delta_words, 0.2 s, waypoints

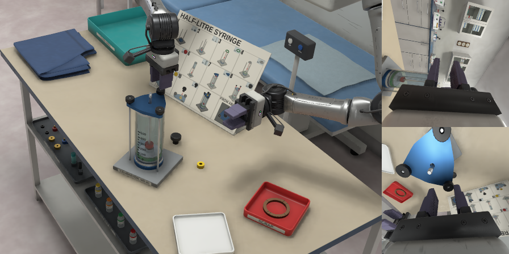R -30 904 1444, 0 100 0, -57 0 82, 36. L 168 932 1308, -77 0 -64, 0 -100 0, 26. Base. Camera 1191, 4 59 80, 100 -6 0

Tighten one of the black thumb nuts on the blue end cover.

R up 10 near 24 ccw 23 open 1 L right 0 B500500500
